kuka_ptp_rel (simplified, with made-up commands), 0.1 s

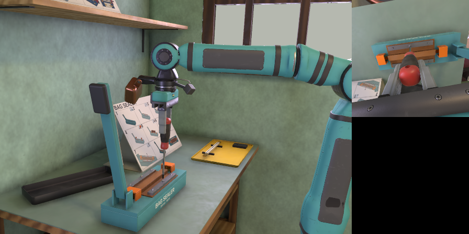R joints -31 -12 102 0 90 11, 465 238 1054, 0 0 -100, -34 94 0, 31. Camera -184 1004 1305, 61 -77 -21, -78 -63 3

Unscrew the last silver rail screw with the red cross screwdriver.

PTP_REL {A1 0.01, A2 0.01, A3 -0.04, A4 -0.02, A5 0.01, A6 11.55}
GRIP(21.5)
